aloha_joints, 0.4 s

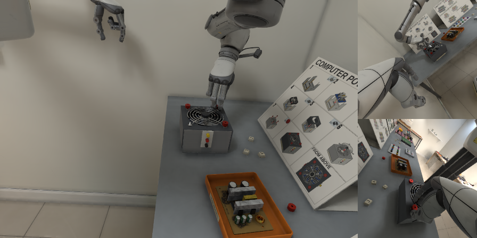R joints 69 20 -77 53 100 -106 -146, 621 -139 113, -5 -1 -100, -98 -21 5, 23, tips 15 31 134, 25 70 135, 6 70 135, -11 44 71. L joints 25 74 -34 136 71 -56 5, 497 255 272, 0 0 -100, -56 83 0, 31, tips 13 -18 134, 16 -84 136, 7 -47 80, -11 -43 71. Torso joints 849. Base. Camera -1 -447 438, 69 52 -50, 63 -77 7
[0.435, 1.288, -0.592, 2.369, 1.235, -0.977, 0.090, 0.30, 0.013, -0.018, 0.134, 0.016, -0.084, 0.136, 0.007, -0.047, 0.080, -0.011, -0.043, 0.071, 1.202, 0.342, -1.352, 0.919, 1.744, -1.856, -2.545, 0.22, 0.015, 0.031, 0.134, 0.025, 0.070, 0.135, 0.006, 0.070, 0.135, -0.011, 0.044, 0.071, 0.849, 0.000, 0.000, 0.000]

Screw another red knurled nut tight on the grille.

[0.435, 1.288, -0.592, 2.369, 1.235, -0.977, 0.090, 0.30, 0.013, -0.018, 0.134, 0.016, -0.084, 0.136, 0.007, -0.047, 0.080, -0.011, -0.044, 0.072, 1.201, 0.343, -1.351, 0.926, 1.745, -1.855, -2.539, 0.22, 0.015, 0.031, 0.134, 0.025, 0.070, 0.135, 0.006, 0.070, 0.135, -0.011, 0.044, 0.071, 0.849, 0.000, 0.000, 0.000]
